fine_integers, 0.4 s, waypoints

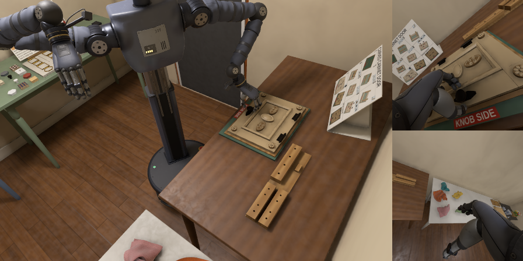R 401 -300 563, 0 0 -100, 100 0 0, 96, tips 15 -12 123, 21 106 124, 4 106 125, -13 107 122, -28 104 102. L 285 389 64, 0 1 -100, -79 -61 0, 45, tips 15 -17 124, 24 -77 126, 6 -77 125, -10 -40 65, -22 -40 58. Base. Camera 1214 -179 1052, -67 18 -72, 37 92 -11
40087,-30012,56285,-22205,-22210,-3,9600,1497,-1206,12306,2110,10566,12424,396,10633,12532,-1254,10669,12162,-2815,10436,10223,28492,38936,6375,-28183,13776,63,4470,1514,-1708,12423,2370,-7673,12570,638,-7683,12512,-1017,-4043,6516,-2174,-3970,5832,0,0,0

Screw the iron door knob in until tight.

40071,-30004,56293,-22206,-22212,-5,9600,1492,-1200,12307,2113,10562,12425,393,10631,12533,-1256,10666,12164,-2816,10434,10224,30001,39853,12387,-28190,13773,62,7757,1511,110,12421,2372,-9405,12567,640,-9417,12508,-1025,-4016,6565,-2073,-3867,5984,-22,7,3
